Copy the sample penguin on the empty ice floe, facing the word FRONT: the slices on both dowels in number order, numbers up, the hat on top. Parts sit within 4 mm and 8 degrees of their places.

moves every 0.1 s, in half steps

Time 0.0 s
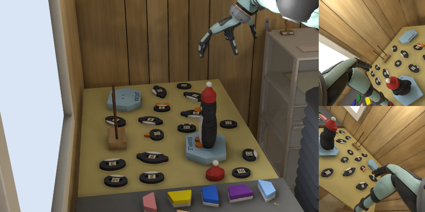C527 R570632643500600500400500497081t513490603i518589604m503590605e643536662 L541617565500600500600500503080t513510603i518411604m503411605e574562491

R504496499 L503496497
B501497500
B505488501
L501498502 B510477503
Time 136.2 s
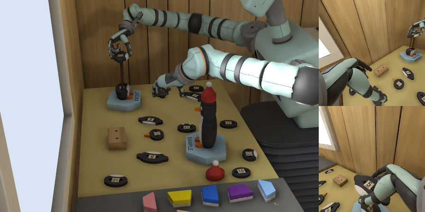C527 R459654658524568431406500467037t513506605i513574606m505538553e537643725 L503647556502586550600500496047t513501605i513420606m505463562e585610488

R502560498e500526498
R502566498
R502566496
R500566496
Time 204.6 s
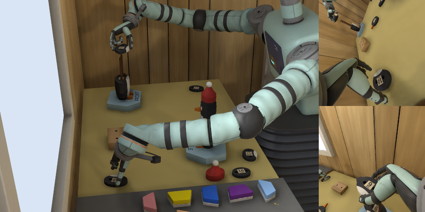C527 R459643655518566427403500476034t513508605i513571605m506538553e541638721 L464695524467594492524500403050t513503604i513418605m505463562e553641505

R428488518500482502500
R442500515502484500500
R468510507502488500500
R492514502502494500500
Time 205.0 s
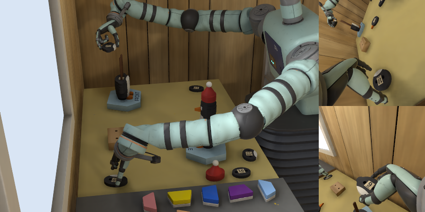C527 R449643657527566430407500465034t513508605i513571605m506538553e530633705 L464695523467594492524500403050t513503604i513418605m505463562e554641505

R502508502
R504502502t502510499i500490499
hold
hold
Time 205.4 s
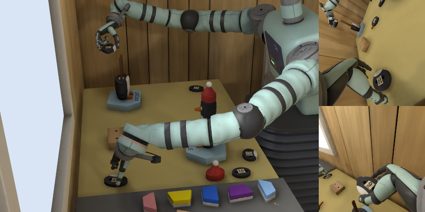C527 R449644658527567430406500465034t514508604i513571605m506538553e529634705 L464695523467594492524500403050t513503604i513418605m505463562e554641505

hold
hold
hold
R506496502
hold
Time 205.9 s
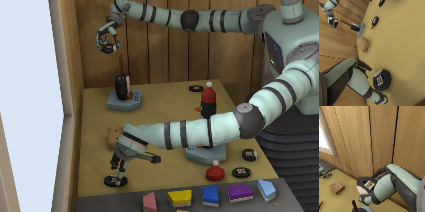C527 R449644658527567431406501465034t514508604i513571605m506538553e530634705 L464695523467594492524500403050t513503604i513418605m505463562e554641505

hold
hold
Rt499510500
hold
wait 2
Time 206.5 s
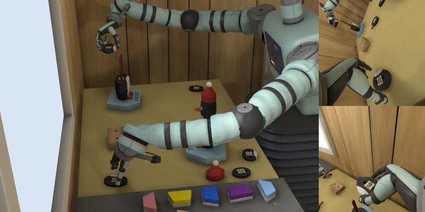C527 R449644658527567430406501465034t513508605i513571605m506538553e530634705 L464695524467594492524500403050t513503604i513418605m505463562e554641505

hold
R518500498500504500500
R532506499500508500500
R544508499500512500500
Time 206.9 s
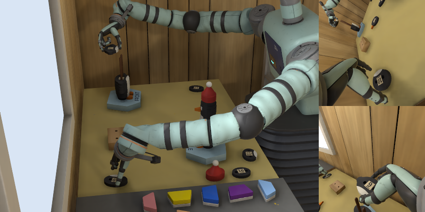C527 R452645657525567430405501468034t513508605i513571605m506538553e533636710 L464695523467594492524500403050t513503604i513418605m505463562e554641505

R550510497500512500500
R540512497500508500500
R524512499498506498500
R512514498
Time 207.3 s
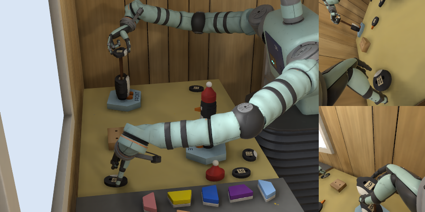C527 R459648657519567428403501475034t513508605i513571605m506538553e540640719 L464695524467594492524500403050t513503604i513418605m505463562e553641505

R504514500500500500500
R502518500500498500500
R502526500500496500500
R502542500500494500500
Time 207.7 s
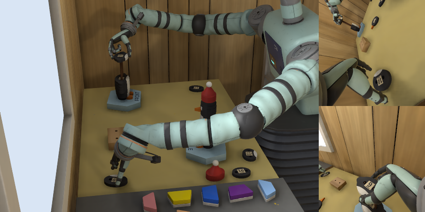C527 R460653657520567428404501474034t513508605i513571605m506538553e540643719 L464695524467594492524500403050t513503604i513418605m505463562e553641505

R500554500500492500500
R500560498500492500500
R502560498500492500500
R502548498500494502500
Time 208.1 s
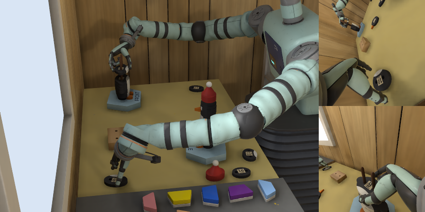C527 R459667656525566430405501468034t513508605i513571605m506538553e540650716 L464695524467594492524500403050t513503604i513418605m505463562e553641505

R502534500500496502500
R502522500
R502512500
R504506500
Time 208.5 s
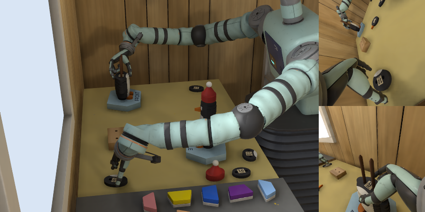C527 R459673656526567430406501466034t513508605i513571605m506538553e540653714 L464695524467594492524500403050t513503604i513418605m505463562e553641505

hold
hold
R502498500
Rt500508499i500492500 Lt500497500i500504500
Rt500503500i500498500 L504508502500502500500t500491500i500509500
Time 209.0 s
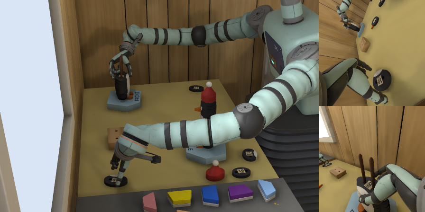C527 R459673656526567430406501466034t513508605i513571605m506538553e540653714 L464695523467594492524500403049t513503604i513419605m505463562e553641505

R502500500t500499500i500501500 L504520502t500488500i500513500
Rt500499500i500501500 L504516500t500488500i500512500
R502496500t500498500i500502500 L504508500t500497500i500503500
R502492504t499498500i500502500 Lt501494500i501506500m500500498
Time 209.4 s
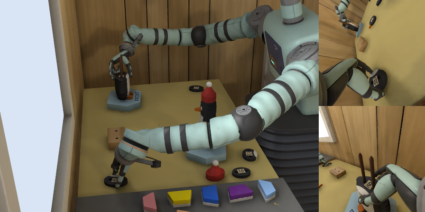C527 R459673656526567430406501466037t514506605i513573605m506538553e540653714 L464699524467594492523500403033t512492604i512431605m505463562e553644506

R500488508t499494500i500506500m500500501 Lt501490499i501510499m500500497
R496480520t499494500i500506500m500499505
R489472532m500500505 Lt501488499i501512499m500500497
R485464542m500500505
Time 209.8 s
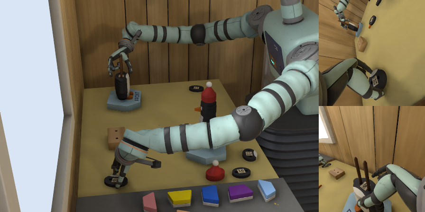C527 R458670661526567430406501466045t513500605i513579605m506537557e540651715 L464699524467594492523500403031t513491604i513432605m505463559e553644506

R483460548m500500505 Lm500500497
R485462546
R491472536 L504492500
R502490522 L506472502500502500500m500500498
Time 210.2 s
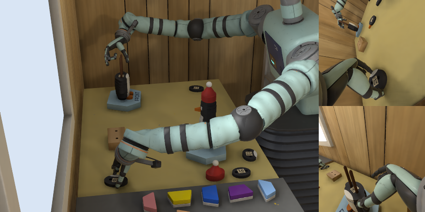C527 R454663670526566430406501466046t513499605i513580605m506537561e537645714 L464699524467594492523500403031t513491604i513432605m505463556e553643505

R508504510m500500501 L508452508500506500500
R508504502 L518442522500516500500
R506500500 L529446543500528500500m500499498e500474494
R504498500 L541464563500544500500e496484500
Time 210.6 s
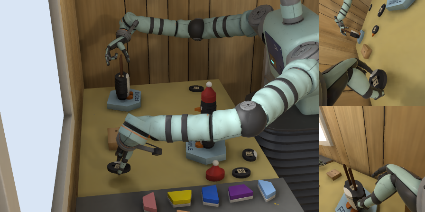C527 R455664671526567430406501466046t513499605i513580605m506537562e538646715 L467688529466594496511500401031t513491604i513432605m505463554e555638502

L548486579500556500500e490502510
L552496587502562500500e484510518
L554498589502564498500
L556498591500564498500
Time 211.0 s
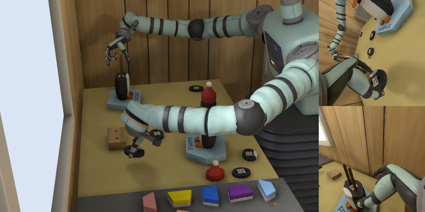C527 R455664671526567430406501466046t513499605i513580605m506537562e538646715 L478687547467594511467499406031t513491604i513432605m505462553e553638504

L554500589500562498500
L548510579502556498500
L539526565502546498500
L525542541500528500500
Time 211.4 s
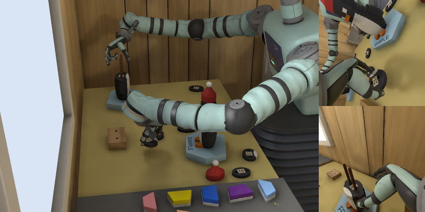C527 R455664672526567430406501466046t513499605i513580605m506537562e538646715 L489690564475594523432500427031t513491604i513432605m505462553e549642510

L514548518500512500500
L508538506
L504522502500502500500
L502508498
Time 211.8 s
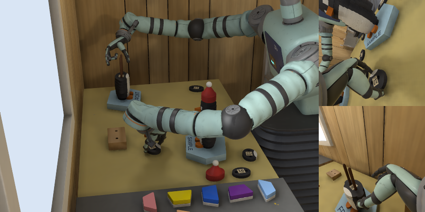C527 R455664671526567430406501466046t513499605i513580605m506537562e538646715 L490699567476594524428500431031t513491604i513432605m505462553e548647513

hold
L502498500
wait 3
R502496498
hold
hold
Rt500498500i500502500 Lt501491499i501509499
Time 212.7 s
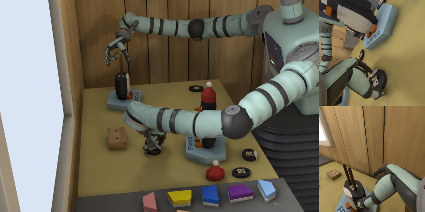C527 R455664671526567430406501466046t513499605i513580605m506537562e538646715 L490699567476594524428500431031t513491604i513432605m505462553e548647513

R504494496 L502500500t500497500i500503500
R506480478t500498500 Lt500501500i500499500
R507464456 L502498500t500501500i500499500
R510446430 L502494500t500502500i500498500
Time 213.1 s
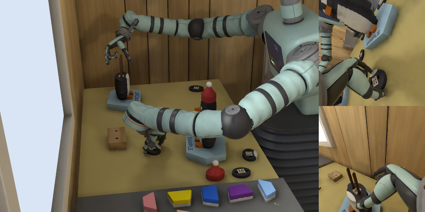C527 R455661667526567430406501466050t512497605i513582605m506537562e538645715 L490699567476594524428500431034t513493604i513431605m505462553e548647513

R512432410 L502486500t500502500i500497500
R516428398500502502500 L504466498t500505500i500494500m500500501
R522434392 L504448498500498500500t500506500i500493500m500501504e496470494
R529456389500502500500 L508444498496488494500m500502506e498462488
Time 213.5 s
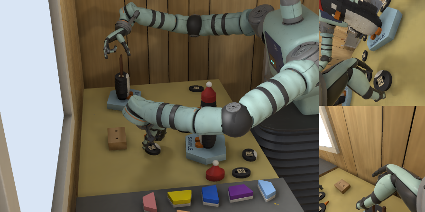C527 R458647645525567430406500467050t512497605i513582605m506537562e534640711 L490693567476594524428499430041t513497604i513425605m505462554e548643512

R535480385498504500500 L514446498492474490500m500501506
R541512387498504500500 L518454494486462484500m500500505
R546540393500504500500 L520460492486454478500
R550560401500504500500 L524466495489450474500m500500502
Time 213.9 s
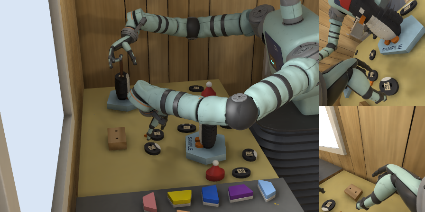C527 R465649620523567430405501470050t512497605i513582605m506537562e531643705 L494683565483598510449500414044t513500604i513423605m505463561e550635506

R550568409498504500500 L524468493489448474500
R548570411498504500500 L522470492491448472500
R548572409500504502500 L522470492497446470500
R548572407500504502500 L522472490499446470500
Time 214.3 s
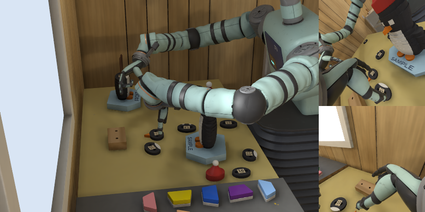C527 R475666599521567429404500472050t512497605i513582605m506537562e531652697 L499677563502600500488500401044t513500604i513423605m505464562e554628502

R548572407500504500500 L522472488501448470500
R546572409500504500500 L522472488505448470500e524472481
R544572411500504500500 L522470488507448472500
R540572423500504500500 L524470489509448472500
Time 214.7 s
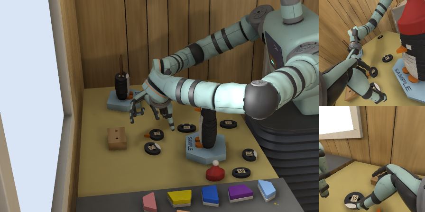C527 R485682578519567428403501475050t512497605i513582605m506537562e533663682 L504671560523597507528500404044t513500604i513423605m505464562e560622496

R533568437500504502500 L524472489513448472500
R521554460 L524474489515450476500
R510536482 L522476488514456480500
R504516496 L518480492512466484500
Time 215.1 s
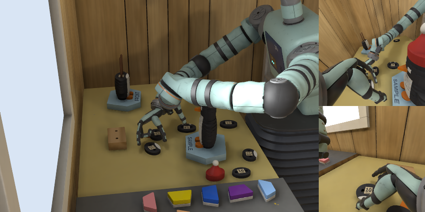C527 R489694568518567428403500476050t512497605i513582605m506537562e537671672 L509666558535590527562500421044t513500604i513423605m505464562e570618490

L512486496508476490500
L506492500504488496500
L502496502502498498500
hold
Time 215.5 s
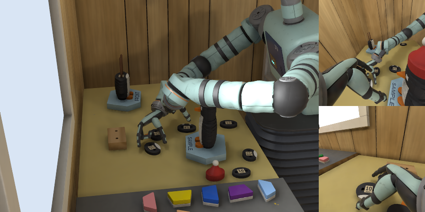C527 R489695568518567428403500476050t512497605i513582605m506537562e537671672 L511664557536587535570500429044t513500604i513423605m505464562e573617488

hold
hold
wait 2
R502496504
hold
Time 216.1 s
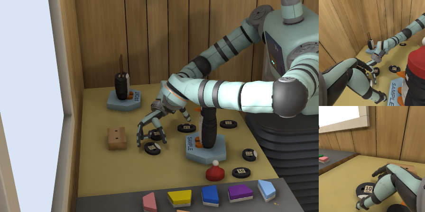C527 R489695568517567428403500476050t512497605i513582605m506537562e537671672 L511664557536587535570500428044t513500604i513423605m505464562e573617489

R502496504
hold
hold
R502512502500498500500t500502500i500496500
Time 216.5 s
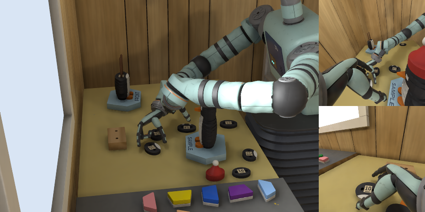C527 R489695568518567428403500476050t512497605i513581605m506537562e537671672 L511664557536587535570500428044t513500604i513423605m505464562e573617489

R502524504500496500500t500508500i500490500
R502518504500496500500t500511500i500487500
R500506504t500511500i500488500
R502498502t500510500i500494500
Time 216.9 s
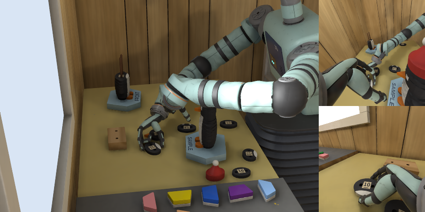C527 R489699569519567428403500474032t513507605i513568605m506537562e538672672 L511664557536587535570500428044t513500604i513423605m505464562e573617489

Rt499500500
Rt499503500i500494500m500500499
Rt500507499i501489499m500500497
Rt500509499i501489499
Rt500511499i501488498m500500497
Rt500512499m500500497
R502494502
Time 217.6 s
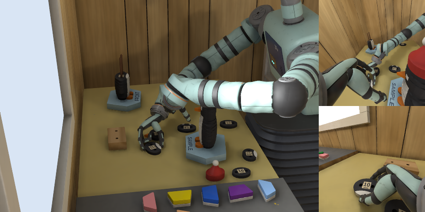C527 R489699569519567428403500474031t513508604i513566605m506537558e538672672 L511664557536587535570500428044t513500604i513423605m505464562e573617489

R500476504m500500497e488484504
R498450512
R487430534500504500500
R477418555500508500500m500500498
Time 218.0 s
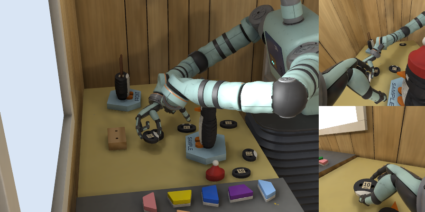C527 R487688574518567428403500476031t513508604i513566605m506537555e535668676 L511664557536587535570500428044t513500604i513423605m505464562e573617489

R466422575500510500500
R458430587498512500500
R456434593498514500500m500501498
R456436593500514500500
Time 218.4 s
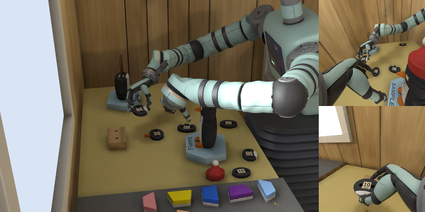C527 R478673593510567426401500486031t513508604i513566605m506538553e533661690 L511664557536587535570500428044t513500604i513423605m505464562e573617489

R456438593500514500500
R456438595500514500500
R456438595500514500500
R458438593500514500500
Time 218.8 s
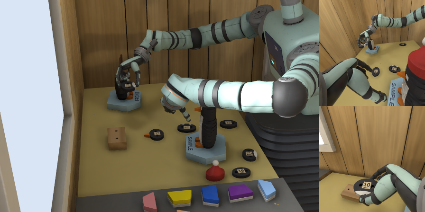C527 R467660613502567426400500497031t513508604i513566605m506538552e533652703 L511664557536587535570500428044t513500604i513423605m505464562e573617488

R458438595500514500500e505450546
R456438595500514500500
R456438595500516500500
R458440591500514500500
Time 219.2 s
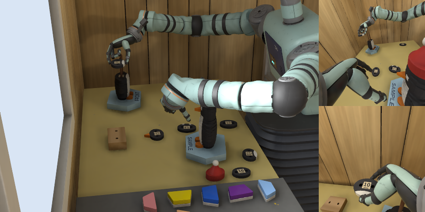C527 R458647634494567426400500508031t513508604i513566605m506538552e536642713 L511664558536587535570500428044t513500604i513423605m505464562e573617488

R462448587502514500500
R470458581502512500500
R485478560500508500500
R497494538
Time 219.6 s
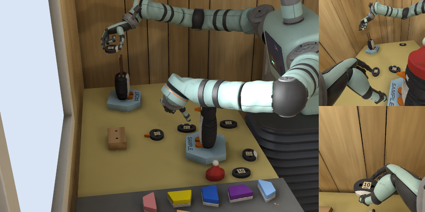C527 R452641650489567426401500515031t513508604i513566605m506538552e538636718 L511664558536587535570500428044t513500604i513423605m505464562e573617489

R504498518500502500500
R504498504
R502498500
hold
hold
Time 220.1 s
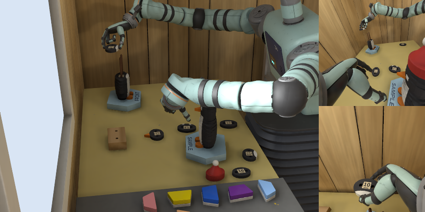C527 R452641651489567427401500516031t513508604i513566605m506538552e539636720 L511664558536587535570500428044t513500604i513423605m505464562e573617489

hold
hold
R504498498
hold
R502496500
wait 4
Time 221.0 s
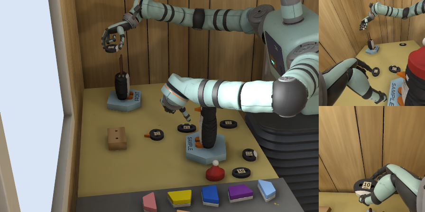C527 R452641651489567427401500516031t513508604i513566605m506538552e539636719 L511664558536587535570500428044t513500604i513423605m505464562e573617489

hold
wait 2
R512506510500502500500
R522514520500504500500
R529520529500504500500
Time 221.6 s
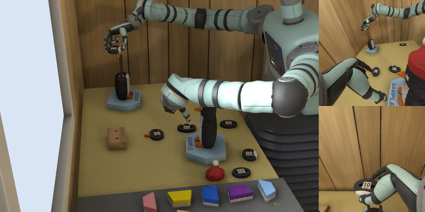C527 R455643653487567427402500518031t513508604i513566605m506538552e541637722 L511664558536587535570500428044t513500604i513423605m505464562e573617489

R533524533500504500500
R527522525500504500500
R516518512
R506516504
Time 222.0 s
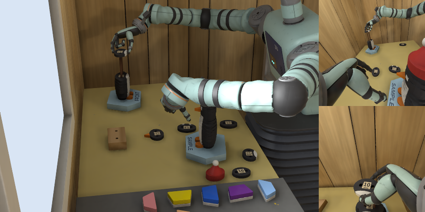C527 R459649658485567427402500520031t513508604i513566605m506538552e547639728 L511664558536587535570500428044t513500604i513423605m505464562e573617489

R502518502
R502526500t501512499
R502536500500498500500
R502552500500494500500
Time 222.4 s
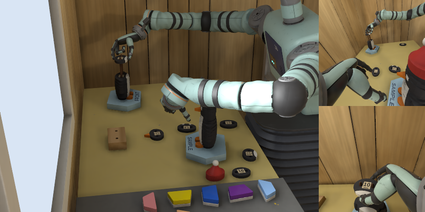C527 R459656658486567427402500519031t513508604i513566605m506538552e548642728 L511664558536587535570500428044t513500604i513423605m505464562e573617489

R500564500500492500500
R500560500
R500548500500496500500
R502532498
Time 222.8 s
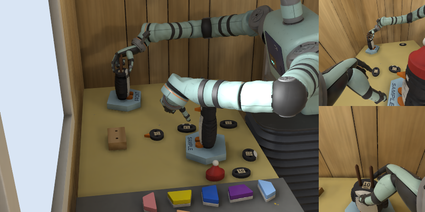C527 R459669658490567427401501514031t513508604i513566605m506538552e549648727 L511664558536587535570500428044t513500604i513423605m505464562e573617489

R502518500
hold
R504498500
hold
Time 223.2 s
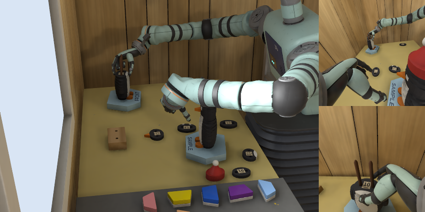C527 R459671658490567427401501515031t514508604i513566605m506538552e550650726 L511664558536587535570500428044t513500604i513423605m505464562e573617489

R502498500
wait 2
Rt500506500i500494500
R502500500t499500500i500500501
R502498500t500499500i500501500
Rt500498500i500501500
R502494502t500498500i500502499
R504490508t500497500i500503500
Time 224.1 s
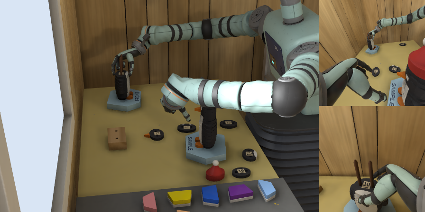C527 R459670658490567427401501515035t514505605i513568605m506538552e550650727 L511664558536587535570500428044t513500604i513423605m505464562e573617489

R505476526t500493500i500510500m500499504
R509466542t499488500i500514500m500498506 L504496500
R511460550t499487499i500515499m500499507
R517458548500498500500t499493499m500500505
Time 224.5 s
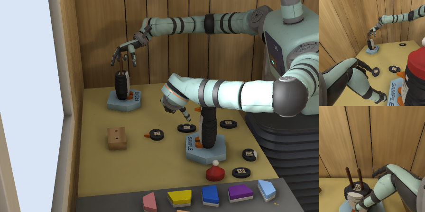C527 R461664667490567427401501515055t513493604i513584605m506536559e553645731 L511664558536587535570500428044t513500604i513423605m505464562e573617488

R537458525502490500500m500500504
R560456497506482500500
R583454474510476498500
R599452456510470498500
